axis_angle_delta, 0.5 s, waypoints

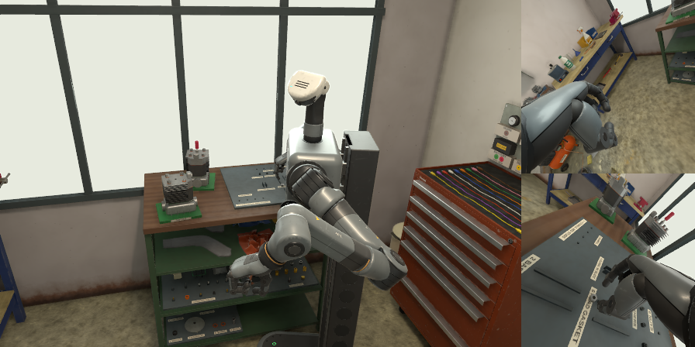R 140 -605 68, 0 -1 -100, 98 20 0, 14, tips 17 25 124, 25 68 125, 6 43 75, -13 40 67. L 219 510 284, 0 0 -100, -98 19 0, 10, tips 18 -28 107, 26 -65 109, 6 -44 75, -13 -40 67. Camera 154 1247 957, 5 -90 -43, -100 -6 2

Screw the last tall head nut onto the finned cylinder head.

right position: -0.2 -0.2 -0.6; rotation: -0.55 0.83 0.12 0.4; gripper: 1.5; thumb: 0.1 0.0 0.0; index: 0.0 0.0 0.0; middle: 0.0 0.0 -0.1; ring: 0.0 0.0 0.0
left position: 0.0 0.1 -0.1; gripper: 1.0; thumb: 0.0 0.0 0.0; index: 0.0 0.0 0.0; middle: 0.0 0.0 0.0; ring: 0.0 0.0 0.0
